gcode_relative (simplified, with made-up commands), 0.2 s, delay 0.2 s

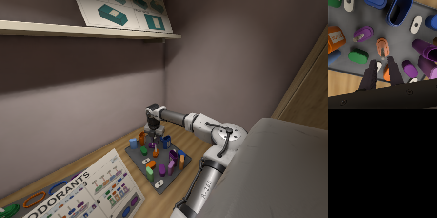R 632 -349 129, 0 0 -100, -86 -50 0, 22. Base. Head -42 31. Camera 237 -61 651, 64 -58 -51, -67 -74 0

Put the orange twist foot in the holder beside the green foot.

G91 G1 X-0.2 Y0.0 Z-18.7
